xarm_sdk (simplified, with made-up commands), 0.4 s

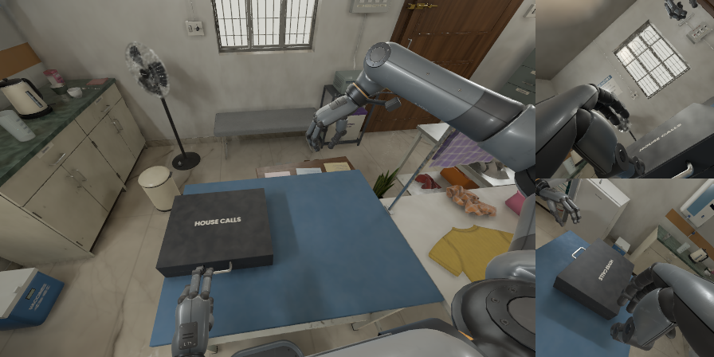R 561 -272 402, 0 0 -100, 13 99 0, 25, tips 17 26 124, 25 68 125, 6 68 125, -13 40 66. L 305 100 206, 76 -5 -65, -65 3 -76, 62, tips 17 -7 124, 27 -86 124, 6 -86 125, -13 -40 66. Base. Head -11 46. Camera 129 -16 748, 68 -14 -72, -20 -98 0
right.set_servo_cartesian([560.8, -272.0, 402.2, -179.9, 0.0, 172.6])
right.set_gripper_position(225)
right.move_thumb(16.7, 25.9, 123.5)
right.move_index(25.4, 67.9, 124.7)
right.move_middle(5.6, 67.6, 124.6)
right.move_ring(-13.1, 40.4, 66.5)
left.set_servo_cartesian([304.5, 100.4, 206.1, -130.7, -0.5, -93.5])
left.set_gripper_position(551)
left.move_thumb(16.5, -7.2, 123.8)
left.move_index(27.1, -85.7, 124.3)
left.move_middle(5.6, -86.1, 124.6)
left.move_ring(-13.1, -40.2, 66.2)
base.move(0.0, 0.0, 0.0)
head.move(-11.5, 45.8)

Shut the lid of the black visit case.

finish()
